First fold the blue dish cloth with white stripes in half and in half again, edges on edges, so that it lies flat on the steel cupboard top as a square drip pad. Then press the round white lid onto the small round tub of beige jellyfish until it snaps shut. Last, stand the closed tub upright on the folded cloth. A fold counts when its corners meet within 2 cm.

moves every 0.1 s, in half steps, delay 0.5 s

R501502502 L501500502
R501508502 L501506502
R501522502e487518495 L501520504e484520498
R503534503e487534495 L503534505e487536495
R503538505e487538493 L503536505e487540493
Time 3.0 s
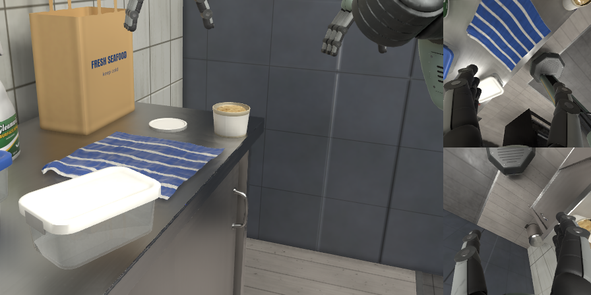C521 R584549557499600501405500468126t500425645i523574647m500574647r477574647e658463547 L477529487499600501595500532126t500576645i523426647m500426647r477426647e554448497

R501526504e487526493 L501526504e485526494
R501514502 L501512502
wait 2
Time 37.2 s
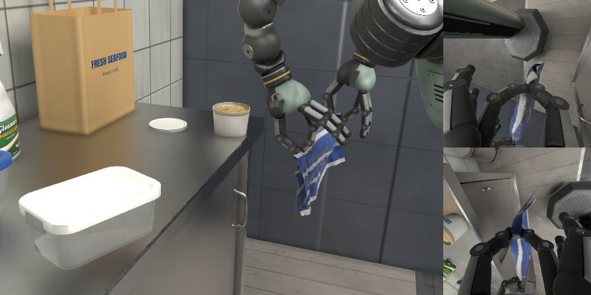C521 R574591547468595505586531460000t500487645i523577645m500503647r477578645e666504565 L548593494546588485420548535000t500526648i523422645m500513637r477422645e558465508

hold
R493494502501500502500 L494490501500500502500
R484482500501498504500 L484476498
R474470498501498506500 L477462494501498502500
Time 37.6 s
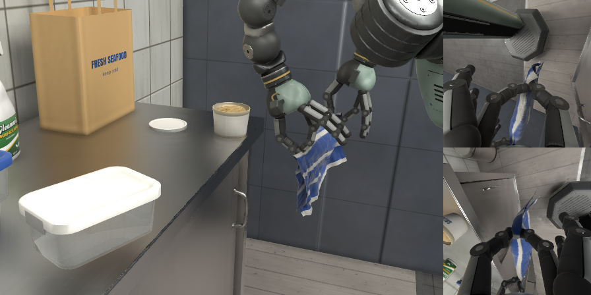C521 R574591547468595505586531460000t500487645i523577645m500503647r477578645e666504565 L548593494546588485420548535000t500526648i523422645m500513637r477422645e558465508

R464460495501498506500 L467448492501498504500
R454452493502496509500 L457436490501498506500
R444446493503496513500 L449428488501498506500
R436444493502496517500 L442426486500496508500
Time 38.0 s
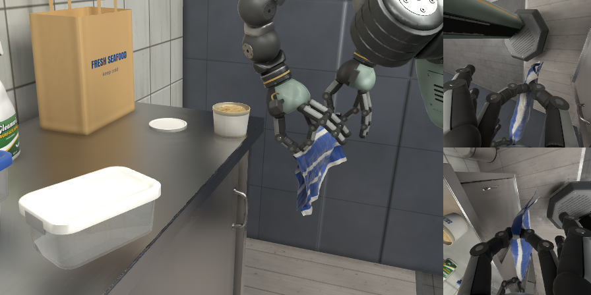C521 R572589547467594505586533461000t500487645i523577645m500503647r477578645e666503565 L547591493545588485419548535000t500526648i523422645m500513637r477422645e559464507

R430446491502496519500t500518492m500476486 L436430484500496510500e494466455
R420452489505496524500t500521490m500472482 L426438484501496513500
R415462487506496526500t500523488m500468478 L422452481503496513500
R409472486507496531500t500526486m500464474e454508487 L414462479503496515500
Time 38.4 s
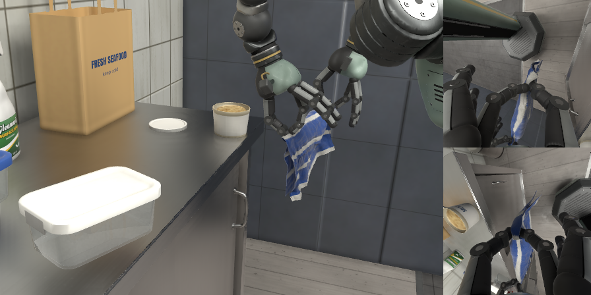C521 R563579545461592505585538463000t500487645i523577645m500503647r477578645e661499563 L539578491542590487417544535000t500526648i523422645m500513637r477422645e562455498

R407482486507496532500t500529484m500461470 L410474480502496517500
R406490487506496534500t500531481m500458466 L412484483502494519500
R406494489506496534500 L411488486503494521500
R402500495508498535500 L407490492505496522500e452504494
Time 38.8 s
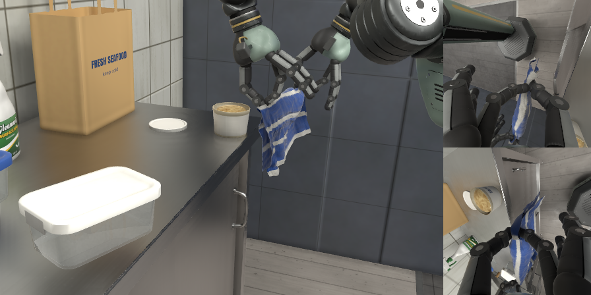C521 R546568541447585506579552467000t500487645i523577645m500503647r477578645e655498561 L523564486535593490413537533000t500526648i523422645m500513637r477422645e563449490

R403502499507498532500 L406494498505498522500e449504492
R402504507505500530500 L403498503505498524500e448508495
R404506516506500528500 L405500512506498524500
R406510522504500528500 L405502520506498524500
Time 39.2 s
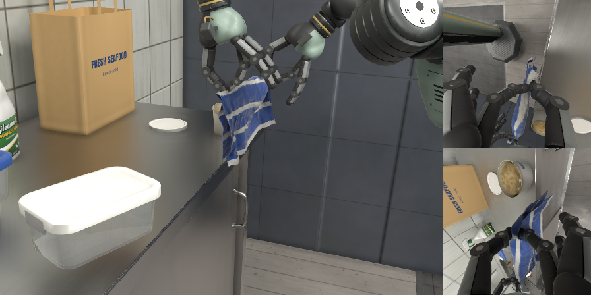C521 R525563537428569507565571472000t500487645i523577645m500503647r477578645e646504559 L503558482524597494408524530000t500526648i523422645m500513636r477422645e557449489

R414514524503500523500 L412506522506500524500
R426518523502502517500m500459466 L424512523505500522500
R438518520501502513500 L436516519505500520500m500523483
R455518518 L455516516504500515500
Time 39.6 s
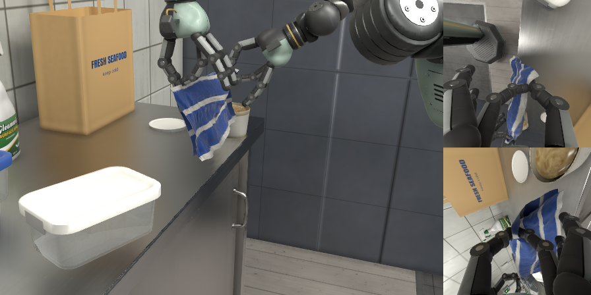C521 R502562537414551509548584476000t500487645i523577645m500503646r477578645e635514555 L481557481507600498405508529000t500526648i523422645m500513636r477422645e548450488

R472518514 L472516512502500509500
R489524510500500498500 L490520508
R502534507499500494500 L503532503499500498500
R516546500497500487500 L519546498498498493500
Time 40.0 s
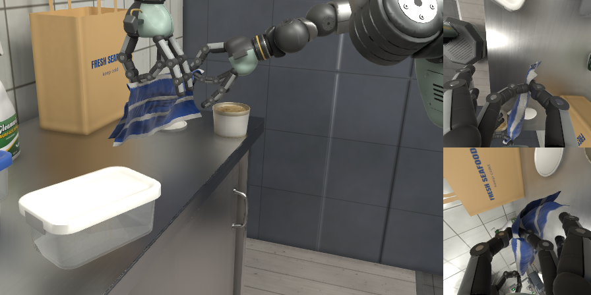C521 R484564541408538509535591478000t500487645i523577645m500503646r477578645e624523547 L462558485491600502405491529000t500526648i523422645m500513636r477422645e541454490

R528552496497500479500t500529484m500462471 L534554494498498491500e471518501
R543544492498500473500t500528484i500499500m500463472r500499500 L553548486498500493500e487510503
R557532487497502468500m500462471 L568538482497500495500
R561526486495502468500t500531481i500500501m500459466 L575534481499500496500
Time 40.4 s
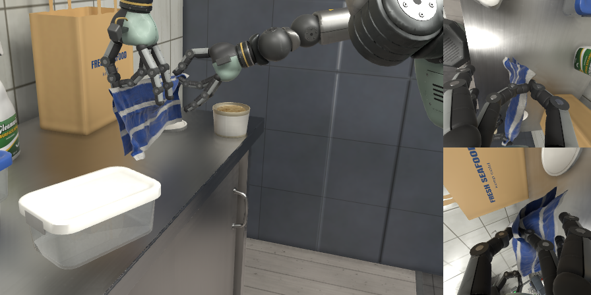C521 R478569542408538509535591478000t500487645i523577645m500503646r477578645e620526543 L456562486487599504405486529000t500526648i523422645m500513636r477422645e537457491

R559532486496500466500i500501500r500501500e483470486 L575540481499500496500
R553538486496500466500e479472478 L566546483497500495500
R551544486495500468500 L562554482497500495500
R546550489496500472500 L555560485
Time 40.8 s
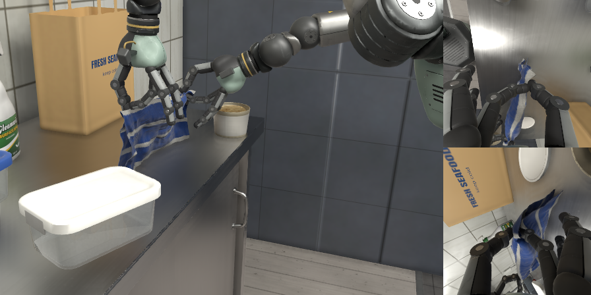C521 R484579540415553508550584477000t500487645i523577645m500503646r477577645e621524545 L465573484492600502404492529000t500526648i523422645m500513636r477422645e538459494

R544554490498500475500 L550562488
R539552491497500479500 L546560490
R532548493498500483500 L537556492
R524540495499500487500 L528546494e464528504
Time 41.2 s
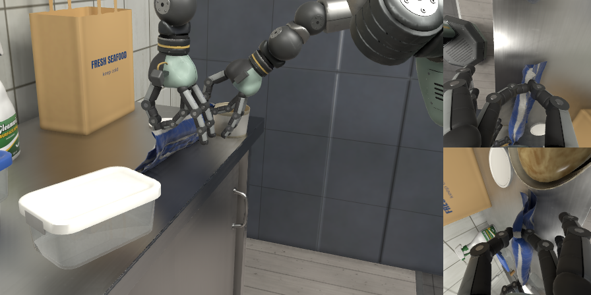C521 R497586537431572507568568474000t500487645i523577645m500503646r477578645e621518544 L480583479496600501404496529000t500526648i523422645m500513636r477422645e540461498

R517528498498500491500t500526486i500499501m500464474r500499500e483520486 L519532496
R511516498t500521490i500496502m500471482r500496501e486518488 L511516498
Rt500516493i500497501m500478488e486508488 L506504501
R503500503i500499500r500499500
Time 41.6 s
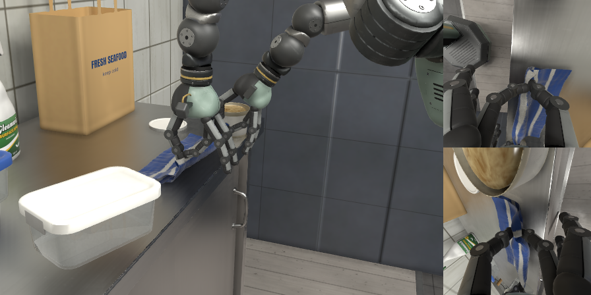C521 R506597534444583506579555473000t500487645i523577645m500503646r477578645e619520542 L491596476496600501404496529000t500526648i523422645m500513636r477422645e536468503

Ri500502499r500502500
Rt500516493r500503499 Lm500522483
Rt500508496i500507497m500489493r500507497 Lt500467485i500494497m500510494r500494497
R503500503t500491499i500517491m500512499r500516492 L504500501t500489494i500484491m500480507r500484491
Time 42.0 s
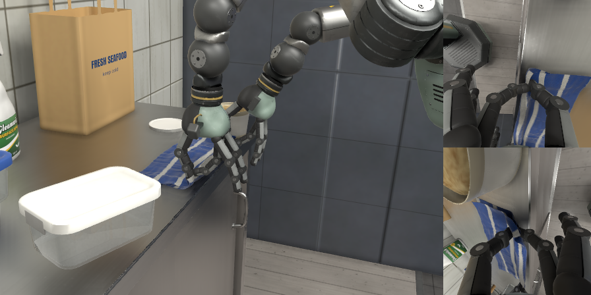C521 R509603533449586505582551473000t500487645i523575646m500503646r477575646e618523542 L494602475496600501404496529000t500526648i523422645m500513636r477422645e534470504

Rt500479499m500530500r500519489 Lt500508497i500482489m500456511r500482489
R504500501t500476500i500516489m500533501r500518487 Lt500514498i500487491m500451511r500487491
R504500499t500482500i500513490m500523501r500512490 L503500503i500489492r500489492
R506500501t500491500i500510492 L505498503t500509500m500485500
R510498500m500503500 L512496501i500495496m500496500r500495496
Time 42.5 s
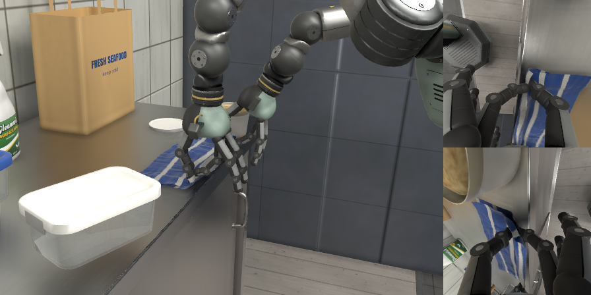C521 R509603533449586505582551473000t500486645i523580644m500503646r477580644e619523542 L494602475497600501404496529000t500525648i523419644m500512636r477419644e534470504

R517494496 L518492500500502500500
R524488494498504500500 L518486500501506502500
R524484494498508501500 L516482504501510502500i500498498r500498498
R521480489493512504500 L509484506501514504500
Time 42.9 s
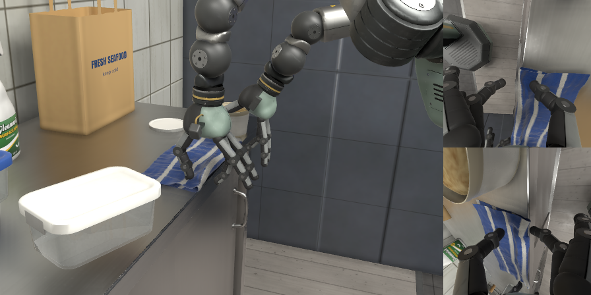C521 R509602533449586505582551473051t500465645i523599632m500534647r477600631e619522543 L495602475497600501404496529052t500535645i523400632m500466647r477400632e535469504

R519478488490520508500 L502484511503518505500
R514474485486526509500 L491480518504528507500
R509472482481532512500 L482476524503536511500
R505474479480534514500 L476478531502540511500
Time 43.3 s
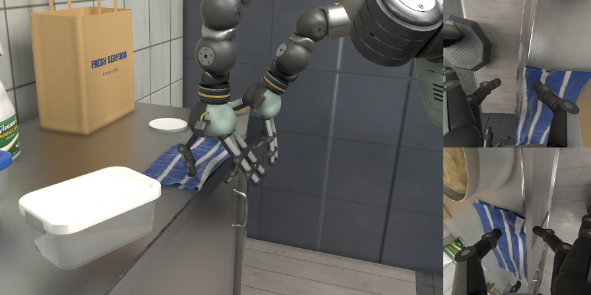C521 R513600532449586506581551471054t500463645i523602629m500535647r477602629e622521546 L498599474496600502405495532055t500537645i523399631m500464647r477399631e539467504

R501478480480534516500 L475480537500544510500
R493484478478532515500 L474486539498544508500e497500497
R491488477478532515500 L474492541497544505500
R488492472477530517500 L471496544495546503500
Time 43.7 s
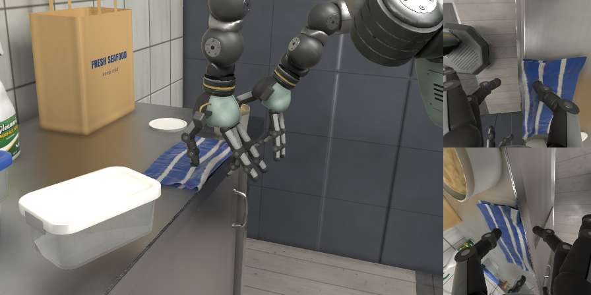C521 R516594528445583507572552454054t500463645i523602629m500535647r477602629e627522549 L497595477491599505413490548055t500537645i523399631m500464647r477399631e543464503

R484496473477528517500 L474500547492544500500
R482498473475530519500 L474502549492544500500
R482500471473528518500 L474502549492546500500
R482502471472528520500 L474502547492546498500
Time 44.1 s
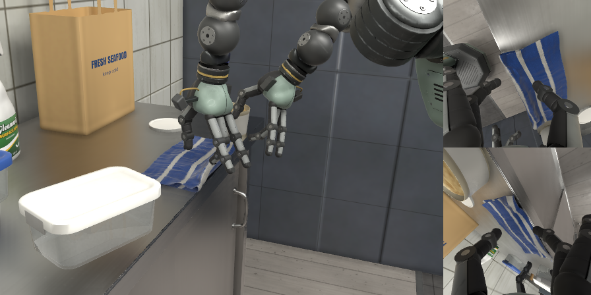C521 R515589523438578509551549429054t500463645i523602629m500535647r477602629e628527550 L491591484487599508434485574055t500537645i523399631m500464647r477399631e546464504

R482500471474528521500 L474502547492544498500e472520506
R482500471473526518500 L474504547492544498500
R482500471473524518500 L474504547493544496500
R482502473472522520500 L474502547495544497500
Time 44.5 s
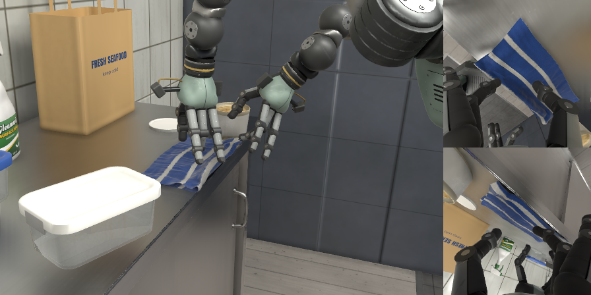C521 R511588517430571510527539412054t500463645i523602629m500535647r477602629e628535549 L484591494489599507463490592055t500537645i523399631m500464647r477399631e547468508

R484502473473520518500 L475502545495542497500
R489500479478516515500 L479502536496534499500
R493500486485512511500 L488502526498524500500
R497502495490506506500 L494500515498514500500
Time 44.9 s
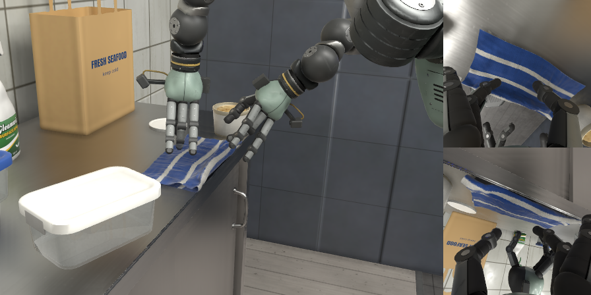C521 R507588510423563511503522402054t500463645i523602629m500535647r477602629e627545546 L479591504492600503497496600055t500537645i523399631m500464647r477399631e544473510

hold
R503502505500500500500
hold
R501500502
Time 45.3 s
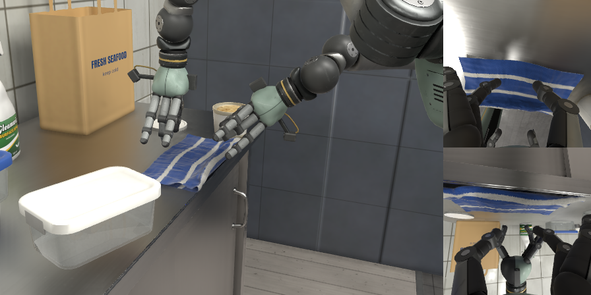C521 R503588504418555512488503401054t500463645i523602629m500535647r477602629e627552543 L473592512495600502525500597055t500537645i523399631m500464647r477399631e541477512

hold
hold
R500500500
hold
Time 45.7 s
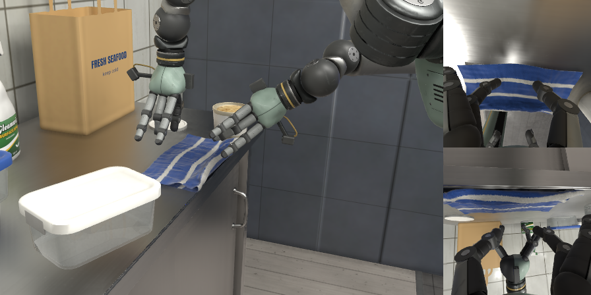C521 R503588503417554512486500401054t500463645i523602629m500535647r477602629e628552543 L473591513495600501529500596055t500537645i523399631m500464647r477399631e541477513

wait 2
R501510504501498504500 L503506503
R498526508502496511500 L507516504
R493540513500492516500 L511528507
R490550514501490521500 L512536509500502500500
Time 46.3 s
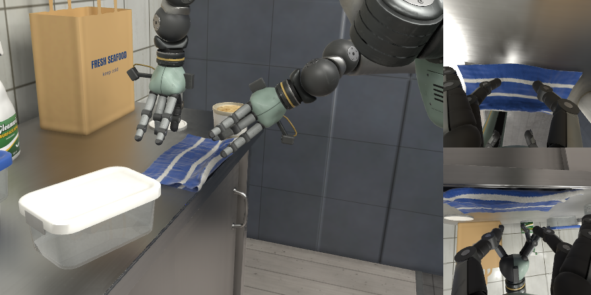C521 R503588503417554512486500401054t500463645i523602629m500535647r477602629e627552543 L473591513495600501529500596055t500537645i523399631m500464647r477399631e541477513

R490554514503490523500 L514540510
R490554514503490523500 L512538511502502500500
R491550512503492523500 L510536509
R491546510501492521500 L511534507
